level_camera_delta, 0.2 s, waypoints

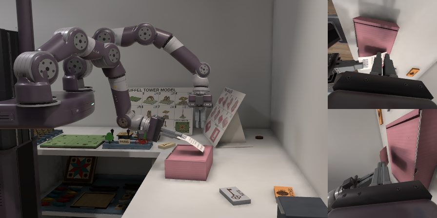R 52 306 1350, 94 28 -21, -28 96 7, 0. L 143 276 1408, -5 97 -22, 97 -1 -24, 10. Base. Camera 1208, 0 15 99, 100 2 0

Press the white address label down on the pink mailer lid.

R499513499500501499501 L500509485494500500500 B500500500
